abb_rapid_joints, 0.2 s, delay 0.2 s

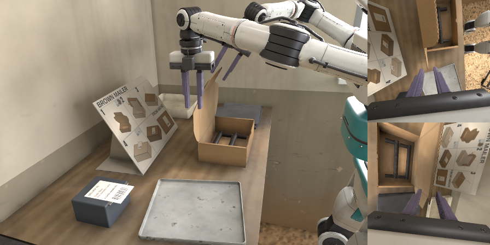R joints 123 31 -108 94 -88 73 -30, 588 -136 285, 51 1 -86, 86 3 51, 46. L joints 109 14 -99 46 -73 98 -56, 602 148 251, 0 -4 -100, -100 -3 0, 30. Torso joints 384. Base. Camera 328 921 537, 34 -85 -39, -93 -36 -5
T_ROB_R: MoveAbsJ [123.5,31.3,-108.1,93.9,-87.9,72.5,-29.8], vmax, fine, tool0;
T_ROB_R: g_MoveTo 45.8;
T_ROB_L: MoveAbsJ [108.6,13.8,-98.6,45.9,-72.6,98.4,-55.8], vmax, fine, tool0;
T_ROB_L: g_MoveTo 30.4;
Set_torso [384.0];
Set_base [0.0,0.0,0.0];

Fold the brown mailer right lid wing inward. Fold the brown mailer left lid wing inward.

T_ROB_R: MoveAbsJ [119.9,34.6,-106.9,79.1,-77.8,80.7,-49.3], vmax, fine, tool0;
T_ROB_R: g_MoveTo 39.8;
T_ROB_L: MoveAbsJ [108.6,13.8,-98.6,45.8,-72.6,98.4,-56.0], vmax, fine, tool0;
Set_base [-0.1,-0.1,0.0];
